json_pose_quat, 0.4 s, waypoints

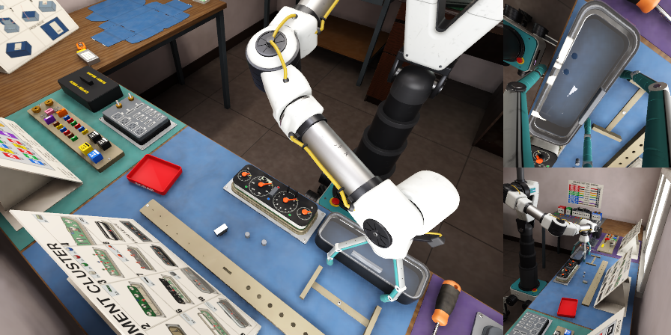R 465 125 15, 0 0 -100, 100 1 0, 152, tips 0 -96 199, 64 39 199, -65 39 200. Base. Camera 811 62 684, -49 -38 -79, -62 78 0
{"arm": {"position": [0.465, 0.125, 0.015], "rotation": [0.001, -0.702, -0.712, 0.001], "gripper": 0.152, "thumb": [0.000, -0.096, 0.199], "index": [0.064, 0.039, 0.199], "middle": [-0.065, 0.039, 0.200]}, "base": [0.000, 0.000, 0.000]}

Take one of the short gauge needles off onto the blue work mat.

{"arm": {"position": [0.465, 0.125, 0.042], "gripper": 0.157, "thumb": [0.000, -0.093, 0.199], "index": [0.069, 0.041, 0.199], "middle": [-0.069, 0.041, 0.199]}}
